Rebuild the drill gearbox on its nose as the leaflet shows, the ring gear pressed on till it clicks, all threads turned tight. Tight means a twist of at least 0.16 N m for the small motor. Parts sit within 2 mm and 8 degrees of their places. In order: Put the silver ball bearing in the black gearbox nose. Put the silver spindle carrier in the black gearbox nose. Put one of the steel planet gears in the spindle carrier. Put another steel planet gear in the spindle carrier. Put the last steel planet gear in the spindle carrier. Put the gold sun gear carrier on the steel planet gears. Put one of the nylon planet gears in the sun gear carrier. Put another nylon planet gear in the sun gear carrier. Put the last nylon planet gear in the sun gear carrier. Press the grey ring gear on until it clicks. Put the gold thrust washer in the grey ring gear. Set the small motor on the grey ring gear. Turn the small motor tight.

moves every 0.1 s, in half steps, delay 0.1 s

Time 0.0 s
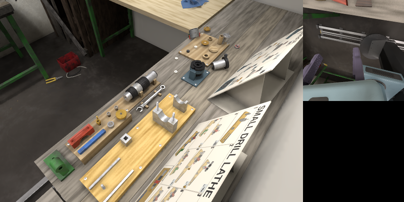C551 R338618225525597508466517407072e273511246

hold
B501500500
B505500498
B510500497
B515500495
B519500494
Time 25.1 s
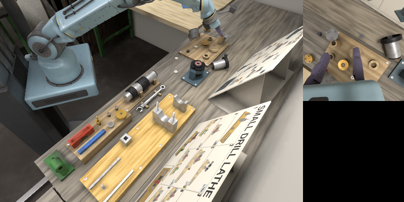C551 R576633461562579503503501400053e485562414

R538528539
R519518516
R507506504
hold
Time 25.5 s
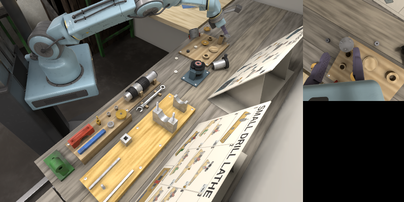C551 R585639471561579503503501400053e490575423

R500500500
R502502499
R512514499498500501500
R523530500496500501500
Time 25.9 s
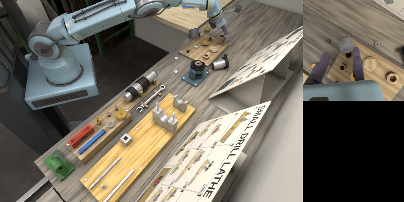C551 R585639471561579503503501400053e491577424

R525534499
R520526499
R510514499
R502506501
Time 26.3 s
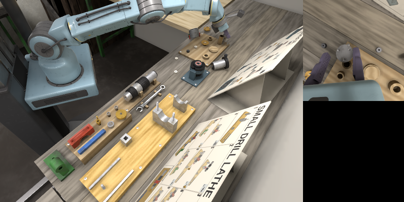C551 R590645471561579502503500400053e492585427

hold
hold
R500500500498500501476
hold
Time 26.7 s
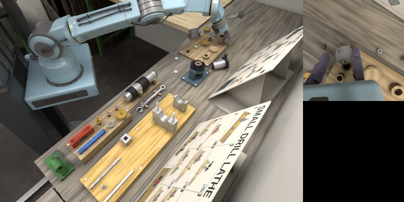C551 R590645471561579501503500400053e492585427

R500500500500500500500
hold
hold
hold
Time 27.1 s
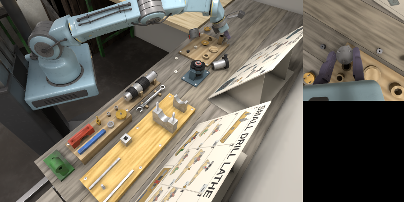C551 R590645471561579501503499400038e492585427

hold
hold
R502480499
R502458499
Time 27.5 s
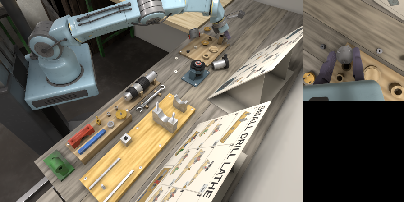C551 R590645471561579501503499400038e492584427

R502438499
R497432497
R481438476501496498500
R464446454501492498500
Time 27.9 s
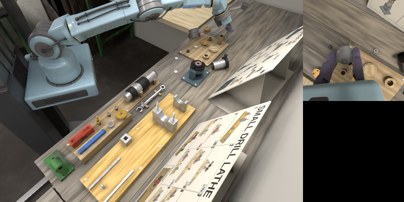C551 R590634470561579501503499400038e491580427

R452460432501488498500
R445476428503484495500
R439486422502482493500e457430398
R439490422502480493500
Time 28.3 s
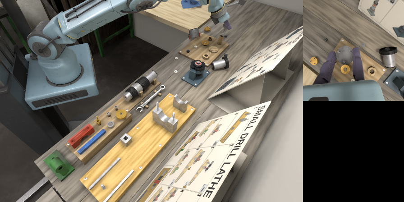C551 R579624456564577509513500401038e482558404

R439494423502480493500
R439496423504480493500
R440498425504480493500
R441500423502480493500e447472421
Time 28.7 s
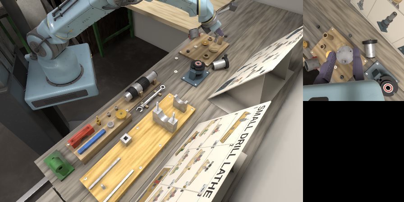C551 R566623439566573520528501404038e471548386

R439502423502480491500e446480417
R439506423502482491500e445492416
R443510431502486493500e449506414
R452514439503490495500e457516421
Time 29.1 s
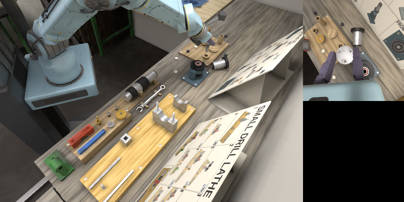C551 R553623423567568530541500409038e459546368

R466516453501494498500e470520436
R477516469499496498500e483522453
R490512486
hold
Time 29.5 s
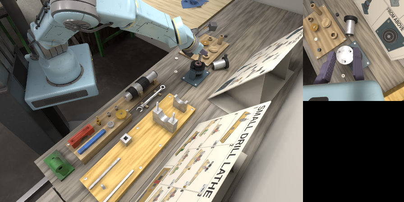C551 R546627414567566533545499411038e455550358

hold
hold
hold
R500502500
R500506500
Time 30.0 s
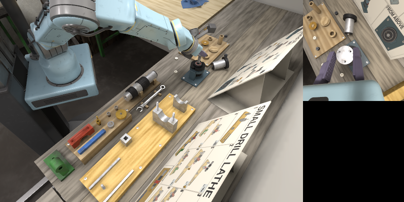C551 R546627414567566533545499411038e455550358

R500510500
R500512500
R500512500
R500512500
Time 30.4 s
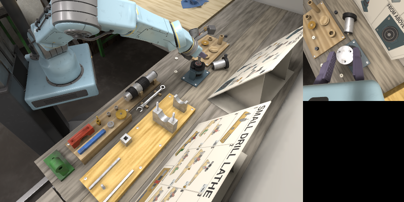C551 R546629414567566533545499411038e456553356

R500510500
R499510498
R500512500
R500512500
